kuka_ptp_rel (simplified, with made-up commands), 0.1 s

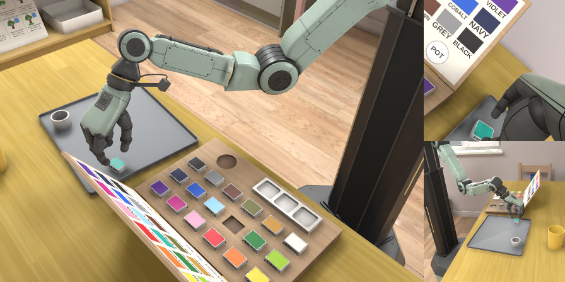R joints 21 34 78 24 -84 -40, 734 -149 922, 0 0 -100, 93 37 0, 21, tips 20 28 148, 20 84 150, 8 52 90, -14 48 80. Torso joints 663. Base. Camera 865 564 1607, -36 -64 -68, -87 49 0

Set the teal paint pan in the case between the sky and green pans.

PTP_REL {A1 0.00, A2 -0.22, A3 -0.17, A4 0.01, A5 0.37, A6 -0.17}
GRIP(21.5)
